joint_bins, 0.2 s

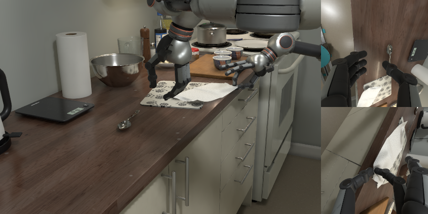R joints 7 43 -14 110 -122 54 159, 554 -229 23, 60 48 -64, 46 44 77, 0, tips 0 -11 143, 23 78 145, 0 6 144, -23 89 140. L joints 96 50 -98 92 -99 72 41, 636 278 153, 34 -2 -94, 94 -6 34, 37, tips 0 28 144, 23 -26 147, 0 -26 147, -23 -26 146. Torso joints 772. Base. Camera 225 1188 465, 39 -85 -35, -91 -41 -2

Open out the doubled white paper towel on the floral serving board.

126 127 128 124 134 125 125 0 128 128 128 128 128 128 128 128 128 128 128 128 128 128 128 128 128 128 128 73 128 128 128 128 128 128 128 128 128 128 128 128 128 128 128 128
